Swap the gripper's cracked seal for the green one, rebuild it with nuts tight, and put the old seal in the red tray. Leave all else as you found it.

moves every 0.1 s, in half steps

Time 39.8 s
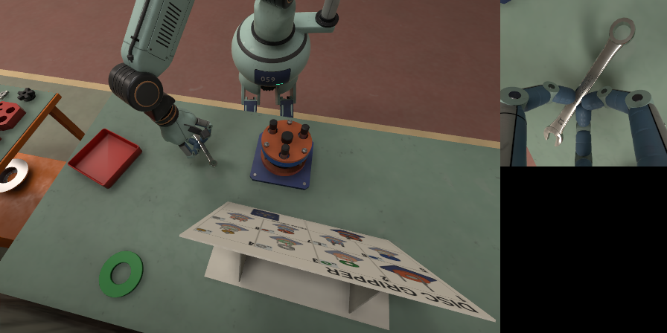C561 R461641339525596510418526450006t500481634i506503632m494503631e487534394

R503566503
R504550501
R502528501
R500514500
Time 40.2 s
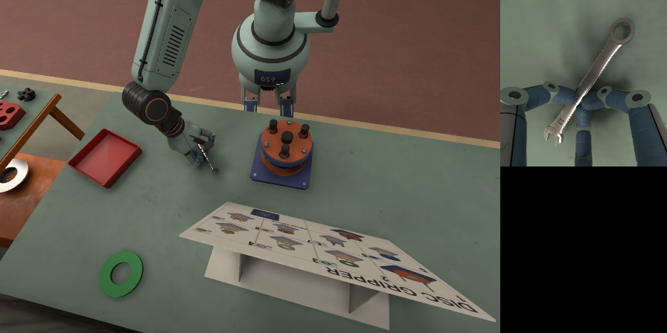C561 R461651339525596510417526450006t500481634i506503632m494503631e485539391

R500510500
R500508500
R500508500
R500508500
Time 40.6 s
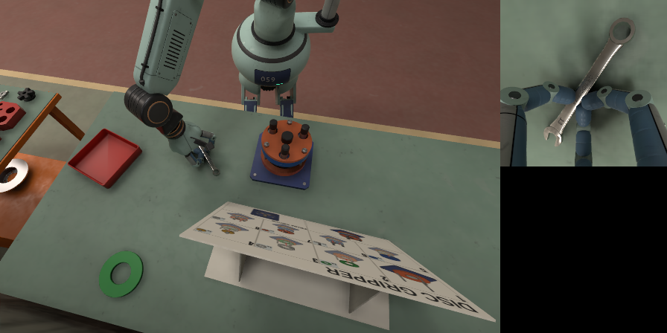C561 R461653339525596509417526450006t500481634i506503632m494503631e485540391

Rt500505496i498499497m502499497
Rt500500498i507504500m493504500
Rt500496499i514508501m486508502
Rt500495499i514508502
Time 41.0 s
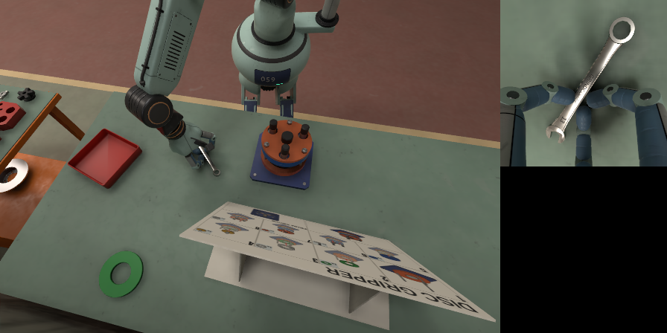C561 R461653339525596509417526450019t500479633i514508632m486508632e485540390

R500500500i511506501m490505501
Ri505503501
Ri501501500m496502501
Rm497502501
hold
Rm498502502
hold
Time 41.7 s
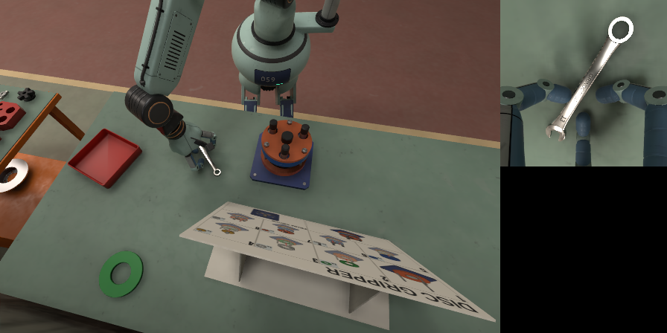C561 R461653339524597509417526450031t500476632i520512633m480511632e485540390

hold
R502486501494500513500m498502502
R504472501488500525500m499501501
R505460504485500533500t500503499i497498498m504498498
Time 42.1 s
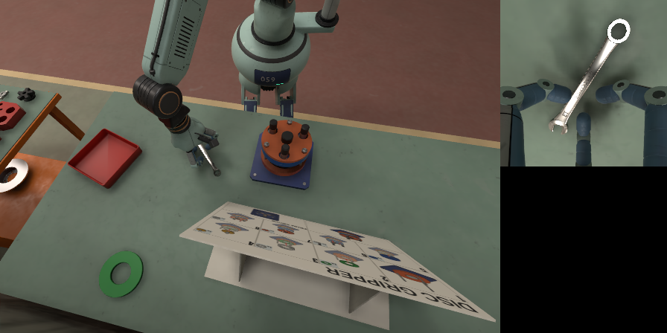C561 R461649339512599504415512449032t500476632i520512633m478512633e489534393

R505458504488502532500t500505498i494496497m508496496
R504472501491502520500t500501500i499499500m502499499
Rt500499501i502501501m499501501
hold
